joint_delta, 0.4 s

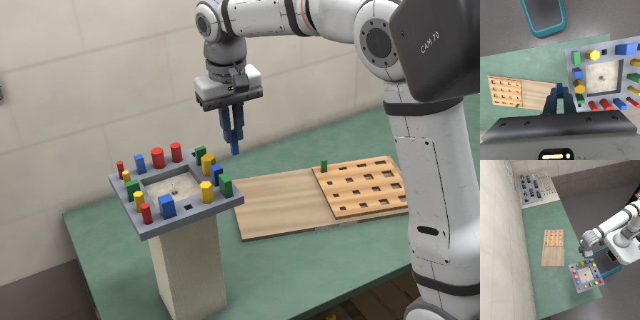R joints -6 13 94 -1 73 16, 552 46 1187, 0 -1 -100, 18 98 -1, 11. Torso joints 536. Camera -229 483 1738, 72 -41 -56, -54 -84 -7

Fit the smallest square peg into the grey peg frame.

R371482507505510590495
